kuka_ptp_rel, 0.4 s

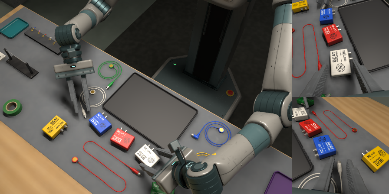R joints 29 28 -21 103 54 -70 163, 701 -155 31, 52 56 -64, 73 -68 -1, 30. L joints 54 23 -33 63 -99 98 -76, 713 153 35, -12 -64 -76, -98 18 0, 61. Torso joints 672. Camera 954 306 863, -43 -31 -85, -58 82 -1

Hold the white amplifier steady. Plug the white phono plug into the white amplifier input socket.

R: PTP_REL {A1 -0.40, A2 -0.21, A3 -0.04, A4 -0.45, A5 -0.17, A6 0.55, A7 -0.52}
L: PTP_REL {A1 0.08, A2 -0.25, A3 -0.50, A4 -0.81, A5 -0.13, A6 -0.10, A7 -0.30}
